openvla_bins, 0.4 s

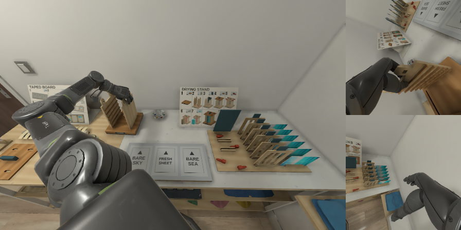R 495 -25 87, 0 75 67, 71 -47 52, 96, tips 15 -12 123, 21 106 124, 4 106 125, -13 107 122, -28 104 102. L -303 -88 772, 2 39 92, -100 -5 4, 4, tips 13 -36 125, 24 -55 125, 6 -55 126, -10 -43 56, -21 -39 53. Base. Head 46 42. Camera 669, 0 -75 -67

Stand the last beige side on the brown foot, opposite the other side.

128 128 128 128 128 128 255 128 128 128 128 128 128 128 128 128 128 128 128 128 128 128 127 130 130 128 128 128 0 128 128 128 128 128 128 128 128 128 128 128 128 128 128 128 128 128 128 128 128
